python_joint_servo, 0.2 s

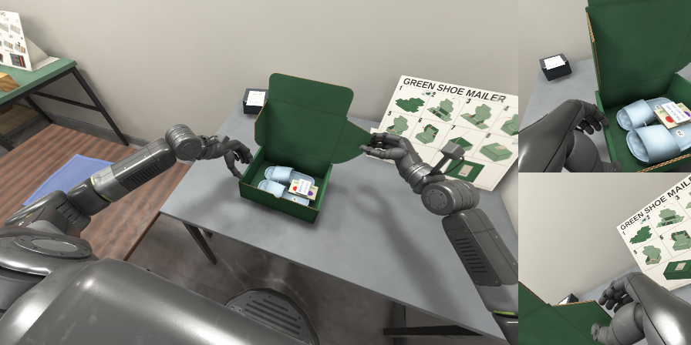R joints 30 36 -33 99 53 -26 74, 576 -108 212, 28 92 -27, 96 -29 0, 29, tips 15 25 124, 21 69 126, 4 70 125, -13 69 122, -27 72 109. L joints 19 55 -27 112 58 -54 44, 453 225 104, -3 -50 -86, -100 -1 4, 56, tips 16 -11 124, 22 -81 125, 4 -83 126, -12 -83 122, -27 -85 109. Torso joints 321. Base. Head 20 51. Camera 72 28 625, 57 22 -79, 35 -94 -1
right.servo_j([0.528, 0.637, -0.572, 1.721, 0.921, -0.449, 1.286])
right.gripper.move(0.029)
right.move_thumb(0.015, 0.025, 0.124)
right.move_index(0.021, 0.069, 0.126)
right.move_middle(0.004, 0.070, 0.125)
right.move_ring(-0.013, 0.069, 0.122)
right.move_little(-0.027, 0.072, 0.109)
left.servo_j([0.336, 0.951, -0.464, 1.946, 1.019, -0.937, 0.769])
left.gripper.move(0.056)
left.move_thumb(0.016, -0.011, 0.124)
left.move_index(0.022, -0.081, 0.125)
left.move_middle(0.004, -0.083, 0.126)
left.move_ring(-0.012, -0.083, 0.122)
left.move_little(-0.027, -0.085, 0.109)
torso.move(0.321)
base.move(0.000, 0.000, 0.000)
head.move(0.358, 0.888)

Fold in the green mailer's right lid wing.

right.servo_j([0.534, 0.589, -0.572, 1.702, 0.872, -0.463, 1.298])
right.move_thumb(0.015, 0.024, 0.125)
right.move_index(0.021, 0.068, 0.125)
right.move_middle(0.004, 0.069, 0.125)
left.servo_j([0.316, 0.939, -0.479, 1.917, 1.007, -0.916, 0.751])
left.gripper.move(0.057)
left.move_thumb(0.015, -0.011, 0.124)
left.move_index(0.021, -0.083, 0.126)
head.move(0.360, 0.886)
